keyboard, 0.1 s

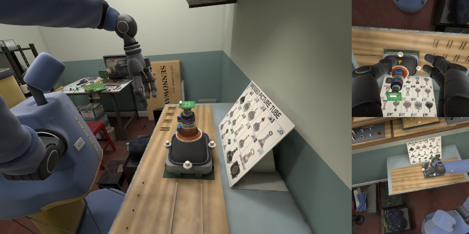R -138 245 639, 12 99 0, 13 -1 99, 68, tips 0 -46 177, 15 44 178, -15 44 178. Base. Camera 522, -4 48 88, 100 8 0

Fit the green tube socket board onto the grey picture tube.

-
